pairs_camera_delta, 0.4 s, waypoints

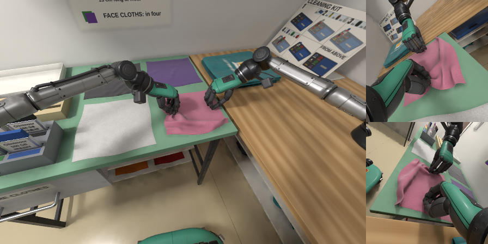R 130 -61 582, -12 68 73, -99 -5 -12, 0, tips 16 49 118, 21 57 123, 4 60 123, -13 62 122, -28 64 109. L -47 -38 555, 7 64 76, -92 33 -19, 0, tips 17 -48 120, 21 -59 126, 4 -52 124, -12 -50 122, -28 -52 110. Base. Head -10 38. Camera 1217, 4 -64 -77

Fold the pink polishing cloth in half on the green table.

R: position x=-5 y=-1 z=+0 rotation rx=+0.0 ry=-1.4 rz=+1.2 grip=+5 thumb thumb_x=-1 thumb_y=-6 thumb_z=+4 index index_x=-1 index_y=+1 index_z=+1 middle middle_x=+0 middle_y=+1 middle_z=+2 ring ring_x=+0 ring_y=-4 ring_z=+0 little little_x=+0 little_y=-5 little_z=+0 | L: position x=+0 y=+0 z=+0 thumb thumb_x=+2 thumb_y=-19 thumb_z=-10 index index_x=-1 index_y=+19 index_z=-8 middle middle_x=+1 middle_y=+4 middle_z=-3 ring ring_x=+0 ring_y=-1 ring_z=+0 little little_x=+0 little_y=+0 little_z=+0 | head pan=-0.1 tilt=+0.0
